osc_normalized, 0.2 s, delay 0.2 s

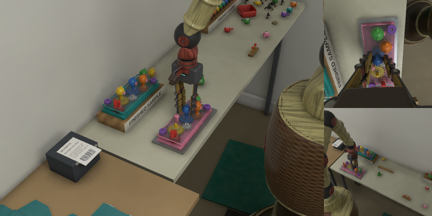R 490 16 68, -1 0 -100, -96 27 1, 31. Base. Camera 247 1080 931, 23 -75 -62, -96 -28 -2

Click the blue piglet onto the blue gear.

[0.002, 0.000, -0.001, 0.000, 0.000, 0.000, 0.67, 0.000, 0.000, 0.000]
